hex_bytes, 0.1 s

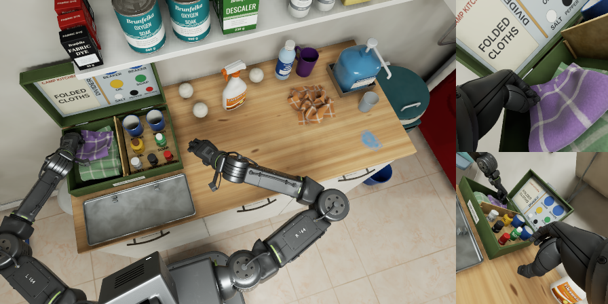R -94 1003 380, -27 94 23, -71 -35 61, 53, tips 12 6 104, 18 72 106, 4 72 105, -10 72 102, -23 72 92. L -563 1130 483, -4 95 31, 11 31 -94, 0, tips 11 -40 102, 18 -40 105, 3 -41 105, -11 -42 102, -23 -44 92. Base. Camera 2077, 1 93 37, 100 -1 0

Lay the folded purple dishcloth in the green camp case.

80080080080080080056D8008008008008008008008008008008008008008008008077FC82A800800800FE2800800800800800800800800800800800800800800800800800800
